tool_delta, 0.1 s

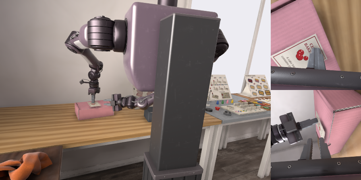R -186 345 1031, -85 20 48, 13 98 -17, 16. L -297 373 1122, -8 98 15, 3 -15 99, 0. Base. Camera 1261, 1 23 97, 100 -6 0

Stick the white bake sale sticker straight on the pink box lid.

R535485467490500500500 L499500504 B500500500
